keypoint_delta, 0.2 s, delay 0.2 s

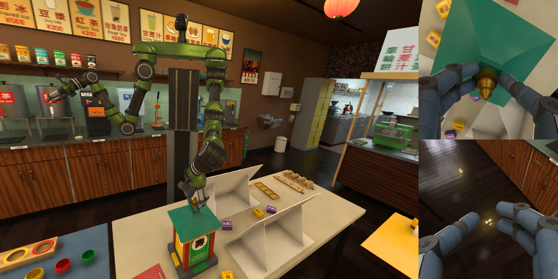R -863 151 981, -82 56 -9, -11 0 99, 20, tips 0 -19 146, 12 18 146, -12 18 146. L -27 444 562, 0 100 0, -78 0 62, 23, tips 0 20 145, 12 -19 146, -12 -21 146. Base. Camera 722, 2 31 95, 100 -7 0

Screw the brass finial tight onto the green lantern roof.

R500500500500500504501500495t500500500i500500500m500500500 L500501499481499472517500529t500505500i500495500m500497500 B500500500
